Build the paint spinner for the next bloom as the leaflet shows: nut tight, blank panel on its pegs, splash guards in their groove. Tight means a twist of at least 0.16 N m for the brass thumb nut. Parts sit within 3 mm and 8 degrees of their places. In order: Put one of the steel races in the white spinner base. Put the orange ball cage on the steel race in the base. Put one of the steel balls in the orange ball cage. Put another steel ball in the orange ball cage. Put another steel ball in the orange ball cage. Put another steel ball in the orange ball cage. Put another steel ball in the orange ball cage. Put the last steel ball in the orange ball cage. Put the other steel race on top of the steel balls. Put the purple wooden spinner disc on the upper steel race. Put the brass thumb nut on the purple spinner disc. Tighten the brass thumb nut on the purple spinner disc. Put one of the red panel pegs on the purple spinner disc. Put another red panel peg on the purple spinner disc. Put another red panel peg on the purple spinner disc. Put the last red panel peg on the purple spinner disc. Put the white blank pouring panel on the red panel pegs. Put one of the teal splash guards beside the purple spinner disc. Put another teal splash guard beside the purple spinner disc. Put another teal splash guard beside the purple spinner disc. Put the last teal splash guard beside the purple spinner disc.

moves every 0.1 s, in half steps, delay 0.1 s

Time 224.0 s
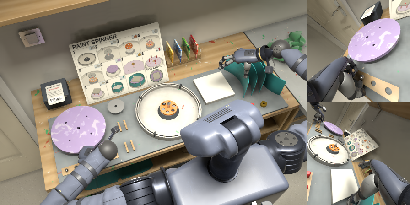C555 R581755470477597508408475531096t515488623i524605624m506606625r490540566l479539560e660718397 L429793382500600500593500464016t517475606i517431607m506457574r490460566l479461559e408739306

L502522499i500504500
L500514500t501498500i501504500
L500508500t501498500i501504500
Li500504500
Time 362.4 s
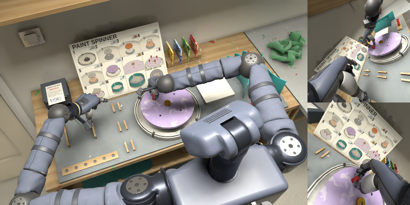C555 R494773452499600500467500594010t515535624i524561625m507559625r490543556l478542550e581705432 L437755419513597521448525418072t515513623i516395624m506457574r490460567l479461560e403719312

R500500500
hold
hold
R500500498
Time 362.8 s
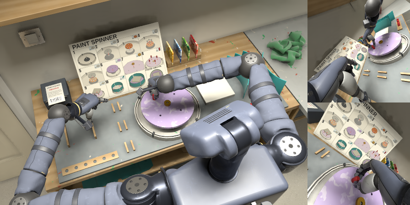C555 R494773452499600500467500594010t515535624i524561625m507559625r490543556l478542550e581705432 L437755419513597521448525418072t515513623i516395624m506457574r490460567l479461560e403719312

R499500498e496492499
R499500498
R499500496
hold
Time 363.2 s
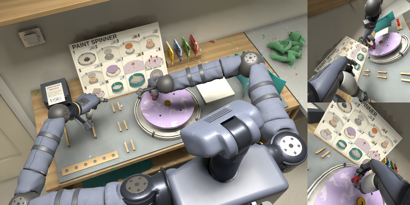C555 R493773451499600500467500594010t515535624i524561625m507559625r490543556l478542550e581704431 L437755419513597521448525418072t515513623i516395624m506457574r490460567l479461560e403718312

hold
R500500500
hold
Rt502511496i498493498m499496498
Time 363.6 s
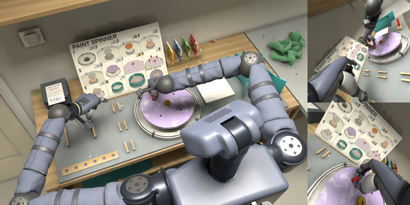C555 R493773451499600500467500594010t515535624i524561625m507559625r490543556l478542550e581704431 L437755419513597521448525418072t515513623i516395624m506457574r490460567l479461560e403718312

Rt500504499i499498499m500499499
R500498500t500499500i500501500m500501500
Rt500498500i500502500m501502500
R500496500t500497500i500503500m500503500
